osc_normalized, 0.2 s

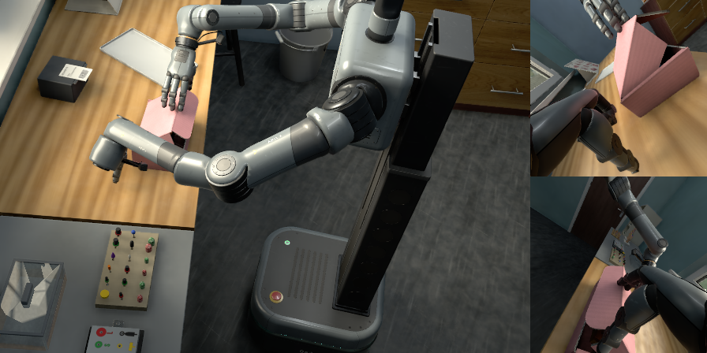R 535 -59 909, 0 19 -98, 4 98 19, 96, tips 17 -13 121, 29 104 124, 6 106 125, -18 107 121. L 660 146 805, 14 -14 -98, -18 97 -16, 30, tips 17 6 124, 25 -42 65, 6 -40 65, -13 -37 60. Base. Camera 182 1248 2095, 4 -67 -74, -98 -18 11

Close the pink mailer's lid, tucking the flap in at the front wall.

[-0.025, 0.002, 0.017, -0.138, -0.005, -0.074, -1.00, 0.000, 0.000, 0.000, 0.005, 0.010, -0.003, 0.000, 0.000, 0.000, 0.000, 0.000, 0.000, 0.029, -0.001, -0.002, 0.014, -0.009, 0.005, 0.37, 0.000, 0.000, 0.000, 0.000, 0.000, 0.000, 0.000, 0.000, 0.000, 0.000, 0.000, 0.000, 0.000, 0.000, 0.000]
